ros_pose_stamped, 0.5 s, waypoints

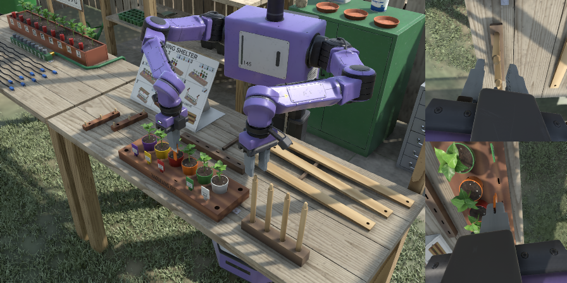R 579 -80 191, -2 0 -100, 98 -18 -2, 2. L 614 232 248, 0 0 -100, -91 42 0, 36. Base. Camera 1463 633 1008, -68 -44 -58, -54 84 -1
right_pose: {position: {x: 0.5787, y: -0.0797, z: 0.1908}, orientation: {x: -0.767, y: -0.642, z: 0.005, w: 0.006}}
right_gripper: {position: 0.0019}
left_pose: {position: {x: 0.6141, y: 0.2325, z: 0.2483}, orientation: {x: 0.538, y: -0.843, z: 0.001, w: 0.000}}
left_gripper: {position: 0.0359}
base: {forward: 0.0000, left: 0.0000, turn_left: 0.000}

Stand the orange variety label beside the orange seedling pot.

right_pose: {position: {x: 0.5842, y: -0.0818, z: 0.1131}, orientation: {x: -0.767, y: -0.642, z: 0.002, w: 0.002}}
right_gripper: {position: 0.0000}
left_pose: {position: {x: 0.6137, y: 0.2321, z: 0.2482}, orientation: {x: 0.539, y: -0.843, z: 0.000, w: 0.000}}
